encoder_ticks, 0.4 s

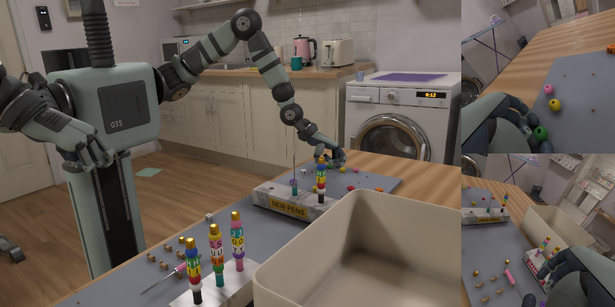R joints 133 70 71 103 65 -28 -62, 469 -274 222, -14 32 -94, 91 42 0, 14, tips 14 21 90, 14 57 92, 5 37 62, -8 34 55. L joints 131 24 -15 107 -7 22 23, 543 385 8, 29 -30 -91, -71 -70 1, 15, tips 14 -20 90, 14 -59 92, 5 -37 63, -8 -34 56. Torso joints 642. Base. Camera 1002 -510 410, -66 68 -32, 74 67 -8
3565,2846,2857,3221,2786,1731,1339,14,14,21,90,14,57,92,5,37,62,-8,34,55,3542,2324,1874,3267,1971,2301,2315,15,14,-20,90,14,-59,92,5,-37,63,-8,-34,56,642,0,0,2048

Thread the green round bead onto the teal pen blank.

3565,2845,2857,3220,2786,1731,1339,14,15,21,91,14,57,91,5,37,63,-8,34,55,3540,2324,1874,3267,1972,2302,2315,7,15,-25,91,15,-51,92,5,-37,63,-8,-34,56,642,0,0,2048
